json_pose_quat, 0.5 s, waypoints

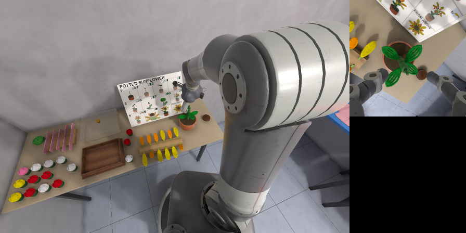R 534 130 225, 23 -1 -97, 87 -44 21, 71, tips 0 -48 176, 30 125 157, 0 46 178, -30 125 157. Base. Camera 13 164 811, 58 6 -81, 10 -99 0
{"arm": {"position": [0.534, 0.130, 0.225], "rotation": [0.066, 0.842, 0.527, 0.094], "gripper": 0.071, "thumb": [0.000, -0.048, 0.176], "index": [0.030, 0.125, 0.157], "middle": [0.000, 0.046, 0.178], "ring": [-0.030, 0.125, 0.157]}, "base": [0.000, 0.000, 0.000]}

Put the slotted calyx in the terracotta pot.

{"arm": {"position": [0.541, 0.137, 0.305], "rotation": [0.057, 0.655, 0.751, 0.060], "gripper": 0.072, "thumb": [0.000, -0.048, 0.175], "index": [0.030, 0.124, 0.157], "middle": [0.000, 0.047, 0.178]}, "base": [0.000, 0.000, -0.001]}
